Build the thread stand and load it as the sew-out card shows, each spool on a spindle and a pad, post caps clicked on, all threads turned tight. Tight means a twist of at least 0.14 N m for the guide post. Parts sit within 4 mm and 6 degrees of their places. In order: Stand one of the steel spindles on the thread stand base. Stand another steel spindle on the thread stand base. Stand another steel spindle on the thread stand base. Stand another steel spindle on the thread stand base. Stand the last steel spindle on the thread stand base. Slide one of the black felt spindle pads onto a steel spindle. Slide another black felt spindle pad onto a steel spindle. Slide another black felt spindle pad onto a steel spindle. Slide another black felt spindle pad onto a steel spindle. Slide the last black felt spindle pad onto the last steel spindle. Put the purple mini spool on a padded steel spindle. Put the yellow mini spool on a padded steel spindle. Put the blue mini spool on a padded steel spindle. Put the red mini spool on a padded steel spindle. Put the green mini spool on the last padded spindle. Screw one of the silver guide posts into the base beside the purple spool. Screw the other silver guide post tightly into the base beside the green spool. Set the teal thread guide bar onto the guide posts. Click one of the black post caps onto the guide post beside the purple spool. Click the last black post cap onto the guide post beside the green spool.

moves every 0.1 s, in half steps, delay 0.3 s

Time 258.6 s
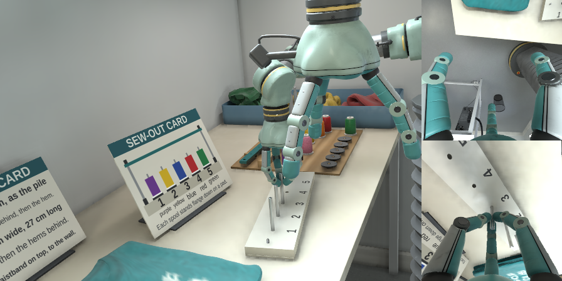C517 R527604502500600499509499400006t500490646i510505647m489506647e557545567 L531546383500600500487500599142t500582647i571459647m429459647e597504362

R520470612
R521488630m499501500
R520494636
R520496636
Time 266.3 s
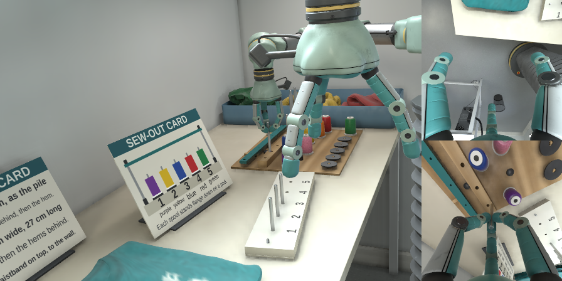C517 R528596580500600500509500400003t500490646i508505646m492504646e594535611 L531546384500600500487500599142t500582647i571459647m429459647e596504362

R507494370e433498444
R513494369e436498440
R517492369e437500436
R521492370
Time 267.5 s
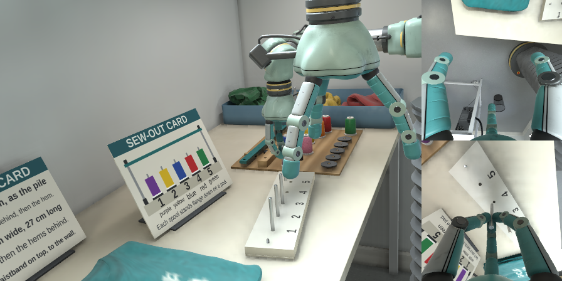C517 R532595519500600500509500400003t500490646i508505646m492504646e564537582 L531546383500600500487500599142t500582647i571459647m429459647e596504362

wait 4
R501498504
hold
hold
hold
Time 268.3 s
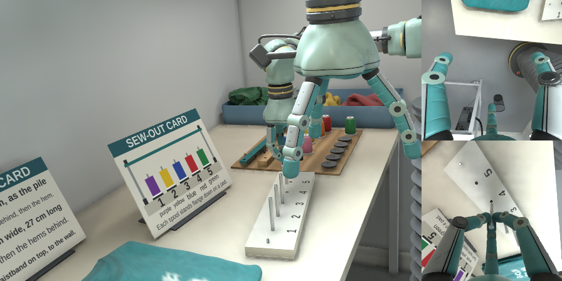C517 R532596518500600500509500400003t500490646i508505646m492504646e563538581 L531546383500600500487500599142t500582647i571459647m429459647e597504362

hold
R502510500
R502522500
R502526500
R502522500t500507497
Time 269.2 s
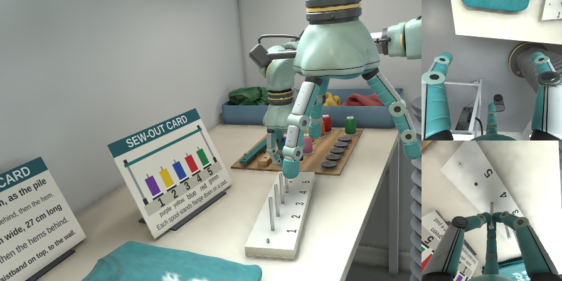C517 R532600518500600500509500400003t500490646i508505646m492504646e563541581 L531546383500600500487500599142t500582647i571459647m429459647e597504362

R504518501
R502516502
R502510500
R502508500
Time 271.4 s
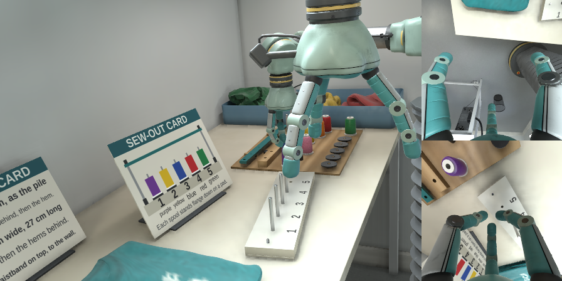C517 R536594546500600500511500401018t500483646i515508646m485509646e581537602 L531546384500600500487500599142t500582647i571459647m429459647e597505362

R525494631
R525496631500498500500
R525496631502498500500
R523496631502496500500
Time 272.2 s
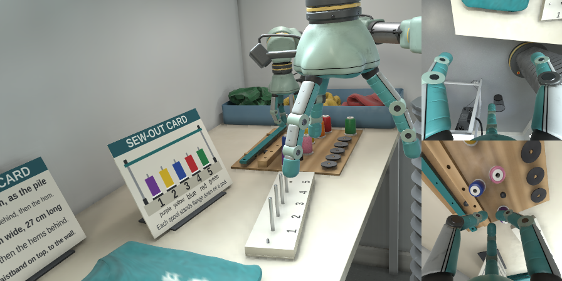C517 R544594592500600500514500401018t500483646i515508646m485509646e609535619 L531546384500600500487500599142t500582647i571459647m429459647e596505362

R526494629
R524496623
R522498610500498500500
R516504583
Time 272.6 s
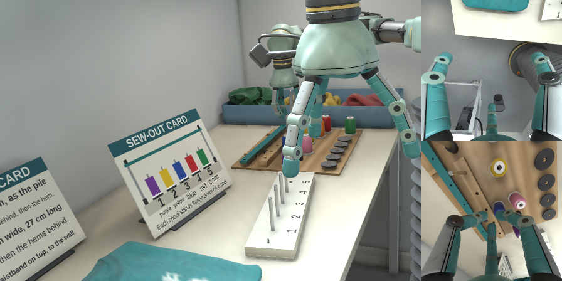C517 R547593612500600500516500401018t500483646i515508646m485509646e618535622 L531546384500600500487500599142t500582647i571459647m429459647e596505362

R512510554
R506510525
hold
hold
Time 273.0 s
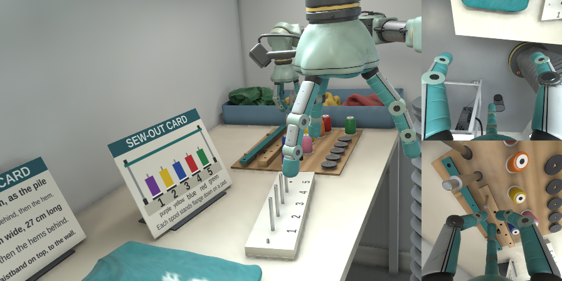C517 R551593632500600499517499402018t500483646i515508646m485509646e621535622 L531546384500600500487500599142t500582647i571459647m429459647e596505362

R502496498502500500500
hold
hold
R502508498
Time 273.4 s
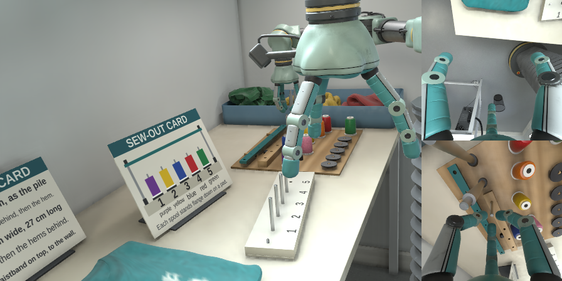C517 R551595638500600499518499402018t500483646i515508646m485509646e621536622 L531546384500600500487500599142t500582647i571459647m429459647e596505362

R502520498
R503534496
R501540496
R500538498
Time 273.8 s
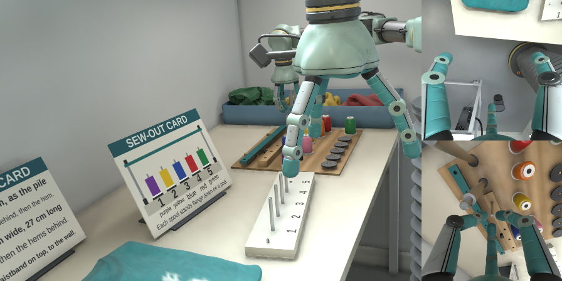C517 R551596638500600500518500402018t500483646i515508646m485509646e621536622 L531546384500600500487500599142t500582647i571459647m429459647e596505362

R502532498
R502518498
hold
hold
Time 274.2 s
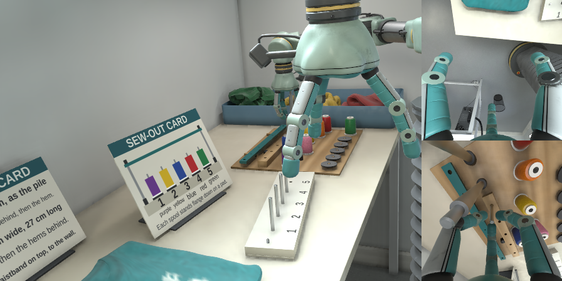C517 R551602637500600500518500402018t500483646i515508646m485509646e620537622 L531546384500600500487500599142t500582647i571459647m429459647e596505362

hold
hold
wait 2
R503496496
hold
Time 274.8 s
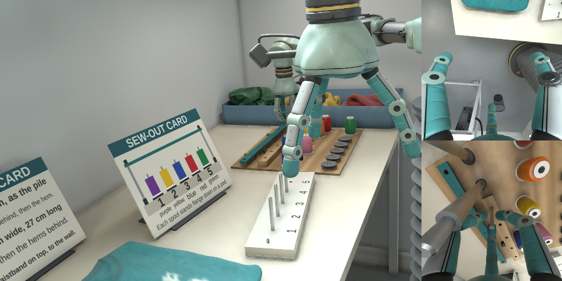C517 R551605637500600500518500402018t500483646i515508646m485509646e620537622 L531546384500600500487500599142t500582647i571459647m429459647e596505362

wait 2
Rt500503500i497498500m503498500
Rt500504500i496498500m504498500
Ri496498500m504498500
Rt500504500i496498500m504498500
Rt500504500i496498500m504497500
Rt500504500i496498500m504497500
Rt500504500i495497500m504497500
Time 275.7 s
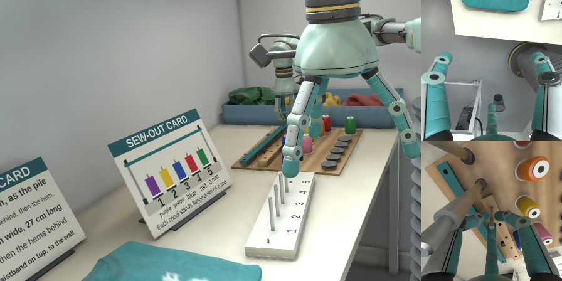C517 R551605637500600500518500402011t500486646i512507647m488507647e620537622 L531546384500600500487500599142t500582647i571459647m429459647e596505362

Rt500501499i497498498m503498498
Rt500504497i493496495m507496495
Rt500507496i490494493m510494493
Ri491495494m510495494
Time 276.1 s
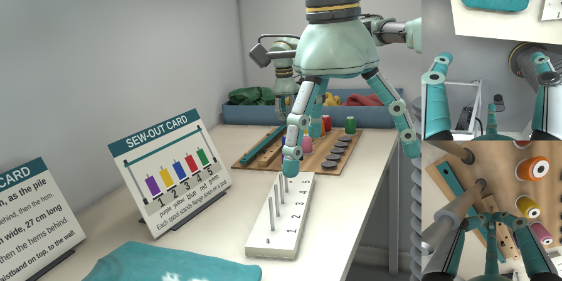C517 R551605637500600500518500402005t500489647i509505648m490505648e620537622 L531546384500600500487500599142t500582647i571459647m429459647e596505362

Rm509496495
hold
Ri492495495
R502494498
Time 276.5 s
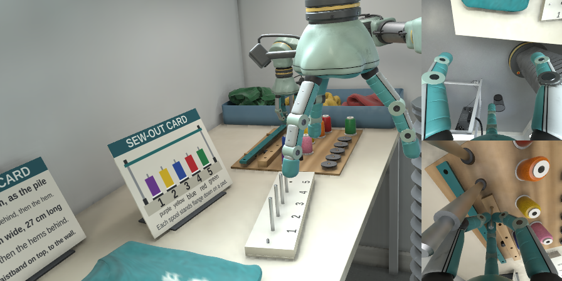C517 R551605637500600500518500402003t500490646i508504646m491504646e620537622 L531546384500600500487500599142t500582647i571459647m429459647e596505362

R502478498
R499460492
R487450466
R472452431
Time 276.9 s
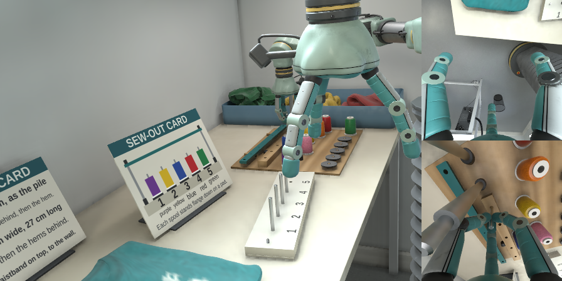C517 R551605637500600500518500402003t500490646i508504646m491505646e620537622 L531546384500600500487500599142t500582647i571459647m429459647e596505362

R456466399e461494490
R449478379e447494488
R446488371e440494483
R448492369e432496478
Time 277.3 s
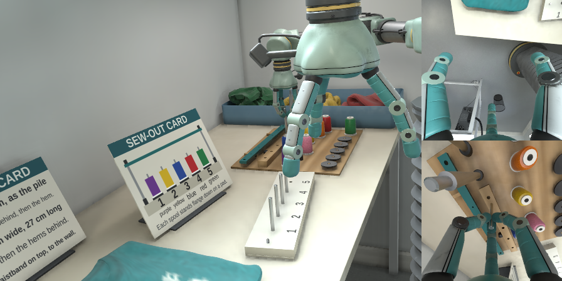C517 R548598631500600500518500402003t500490646i508504646m491505646e619536622 L531546384500600500487500599142t500582647i571459647m429459647e596505362

R453494368e429498475
R457492364e427500473
R466492362e430502469
R474490361e430502466
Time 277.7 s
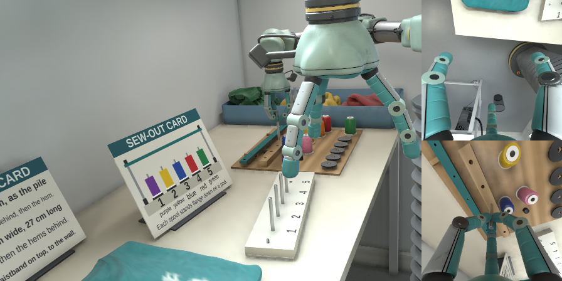C517 R540596612500600500518500402003t500490646i508504646m491505646e611535619 L531546384500600500487500599142t500582647i571459647m429459647e596504362

R484492360e433500464
R492492359
R503492357
R511492358
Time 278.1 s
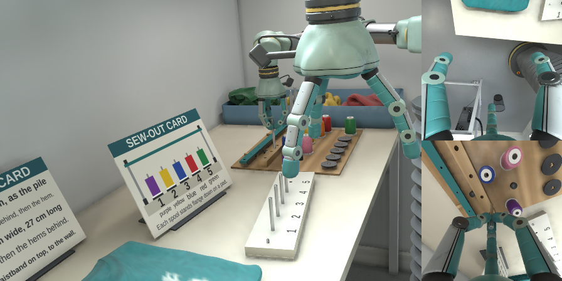C517 R533596589500600500518500402003t500490646i508504646m491505646e599535614 L531546384500600500487500599142t500582647i571459647m429459647e596504362

R517492357
R519492359
R520494365
R520496378
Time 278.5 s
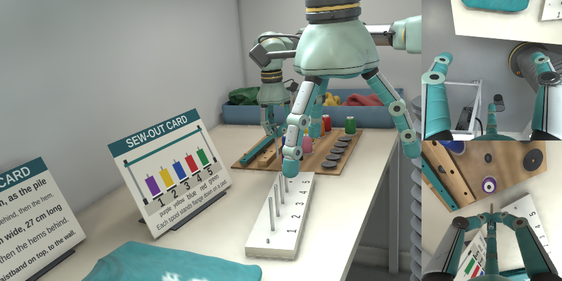C517 R533595562500600501518501402003t500490646i508504646m491505646e588535608 L531546384500600500487500599142t500582647i571459647m429459647e596504362

R516504405
R511510437
R507510469
hold
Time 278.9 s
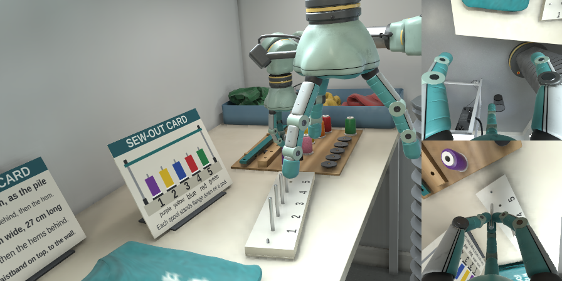C517 R536594539500600501518501402003t500490646i508504646m491505646e577537598 L531546383500600500487500599142t500582647i571459647m429459647e596504362

hold
hold
hold
hold
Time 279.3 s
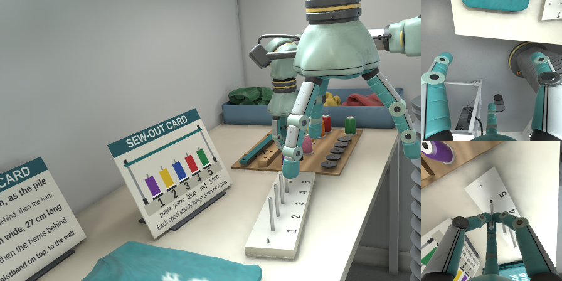C517 R537596533500600500518500402003t500490646i508504646m491505646e573538594 L531546383500600500487500599142t500582647i571459647m429459647e596504362

hold
R502498502
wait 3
R504510501
R502522502
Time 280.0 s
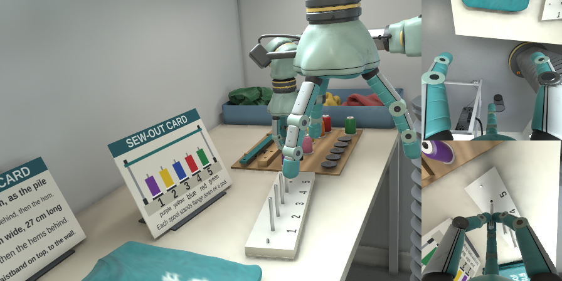C517 R537596533500600500518500402003t500490646i508504646m491505646e573538594 L531546383500600500487500599142t500582647i571459647m429459647e596504362

R502526502
R502520502
R504514501
R502512498t500507496i493495496m508495495
R502514498
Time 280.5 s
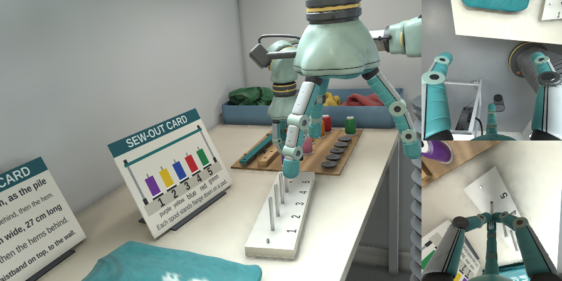C517 R537599534500600500518500402003t500490646i508504646m491505646e573540594 L531546383500600500487500599142t500582647i571459647m429459647e596504362

R502518500
R502518500
R502516500
R502510500
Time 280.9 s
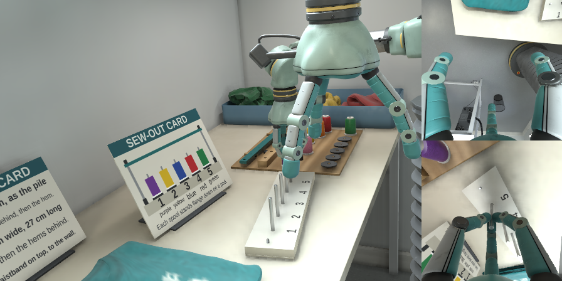C517 R537602534500600500518500402003t500490646i508504646m491505646e573542594 L531546383500600500487500599142t500582647i571459647m429459647e596504362

R502508500
hold
hold
hold
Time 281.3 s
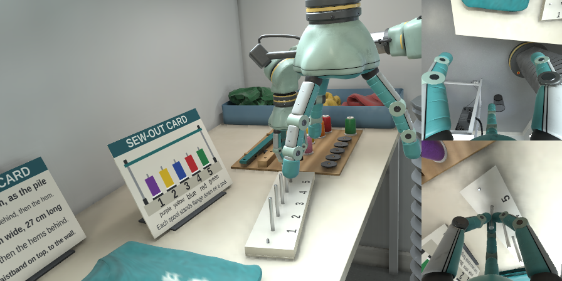C517 R537605534500600500518500402003t500490646i508504646m491505646e573544594 L531546383500600500487500599142t500582647i571459647m429459647e596504362

R502496500t500505498i494496497m506496497
R502492500t500502499i498499499m502499499e495490495
R502478500t500499500i501500500m499500500
R504462501t500498500i502501500m498501500
R513438508t500497500i503501500m497502500
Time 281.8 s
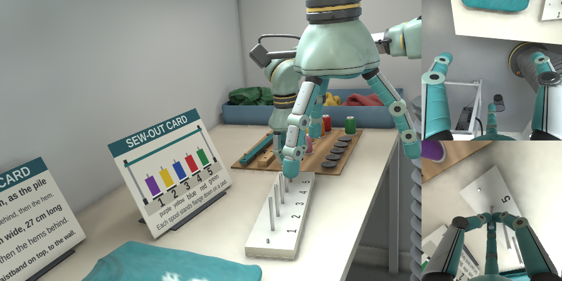C517 R537606534500600500518500402003t500490646i508504646m491505646e573544594 L531546383500600500487500599142t500582647i571459647m429459647e596504362

R526426518500498500500t500496500i504502500m497502500
R549448540500492500500t500488500i511507500m490506500
R572486561500486500500t500480500i518511500m483510500
R586526575500480500500
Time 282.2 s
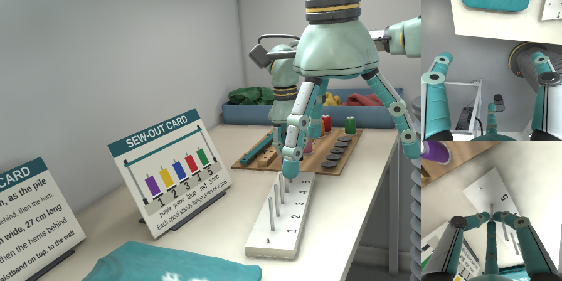C517 R537599534500600500518500402009t500487646i510506647m489506646e573540594 L531546383500600500487500599142t500582647i571459647m429459647e596504362

R590544578500478500500m490506500
R590554576500476500500
R588554574500476500500i502501500
R583552569500478500500m499501500
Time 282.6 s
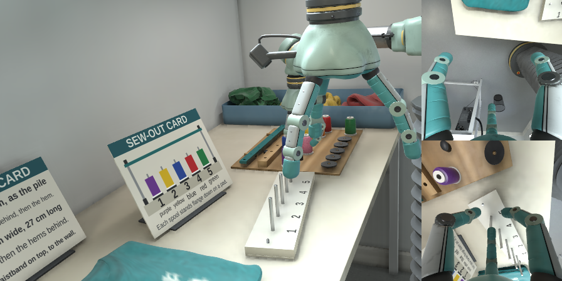C517 R549597544499600500526500403046t500468646i526515647m474515647e583537604 L531546383500600500487500599142t500582647i571459647m429459647e596504362

R576550562500482500500
R556542545500488498500
R536534530
R516520513
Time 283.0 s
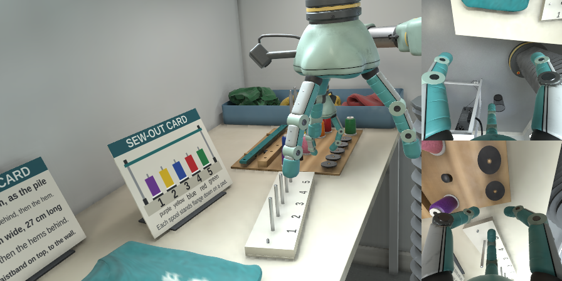C517 R563607557499600500539500408051t500466646i529517647m471517647e600540615 L531546384500600500487500599142t500582647i571459647m429459647e596504362

hold
hold
R502498500
hold
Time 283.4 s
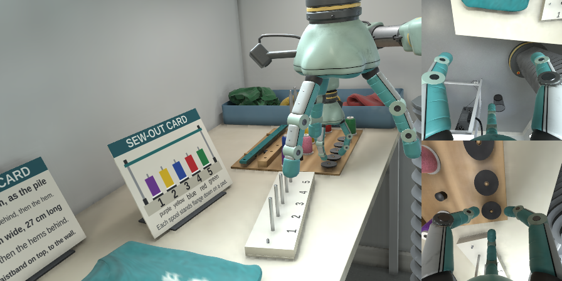C517 R569613562500600500543500410051t500466646i529517647m471517647e609540618 L531546384500600500487500599142t500582647i571459647m429459647e596504362

hold
R502506500
R502516498
R502528498
R502534498500498502500
